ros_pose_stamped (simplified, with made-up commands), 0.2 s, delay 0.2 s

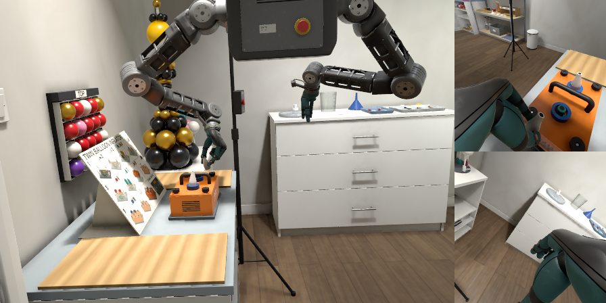R 370 -139 254, 0 0 -100, 100 -1 0, 96, tips 15 -12 123, 21 106 124, 4 106 125, -13 107 122. L 105 284 136, -34 44 -83, 61 78 16, 8, tips 15 -30 124, 15 -62 125, 7 -45 62, -10 -44 55. Base. Camera -1239 100 476, 97 7 -22, 6 -100 -6
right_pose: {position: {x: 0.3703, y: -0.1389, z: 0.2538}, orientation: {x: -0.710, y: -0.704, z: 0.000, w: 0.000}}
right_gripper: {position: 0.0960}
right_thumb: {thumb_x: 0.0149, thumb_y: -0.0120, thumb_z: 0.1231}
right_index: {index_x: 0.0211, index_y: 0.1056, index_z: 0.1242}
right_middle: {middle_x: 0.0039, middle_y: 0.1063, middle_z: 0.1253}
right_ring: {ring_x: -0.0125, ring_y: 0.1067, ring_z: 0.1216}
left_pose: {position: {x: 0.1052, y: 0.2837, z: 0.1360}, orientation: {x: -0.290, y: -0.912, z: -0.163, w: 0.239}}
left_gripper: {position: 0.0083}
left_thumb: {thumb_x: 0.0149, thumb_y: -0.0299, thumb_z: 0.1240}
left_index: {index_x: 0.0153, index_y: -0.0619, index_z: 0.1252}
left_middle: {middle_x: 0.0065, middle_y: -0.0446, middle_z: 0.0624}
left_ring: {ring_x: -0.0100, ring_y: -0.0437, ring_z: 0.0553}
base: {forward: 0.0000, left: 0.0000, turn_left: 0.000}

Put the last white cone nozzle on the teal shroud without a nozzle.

right_pose: {position: {x: 0.3702, y: -0.1390, z: 0.2538}, orientation: {x: -0.710, y: -0.704, z: 0.000, w: 0.000}}
left_pose: {position: {x: 0.0319, y: 0.3062, z: 0.1545}, orientation: {x: -0.320, y: -0.812, z: -0.173, w: 0.457}}
left_gripper: {position: 0.0000}
left_thumb: {thumb_x: 0.0165, thumb_y: -0.0464, thumb_z: 0.1187}
left_index: {index_x: 0.0176, index_y: -0.0457, index_z: 0.1194}
left_middle: {middle_x: 0.0065, middle_y: -0.0441, middle_z: 0.0631}
left_ring: {ring_x: -0.0099, ring_y: -0.0437, ring_z: 0.0554}
base: {forward: -0.0002, left: 0.0000, turn_left: 0.000}
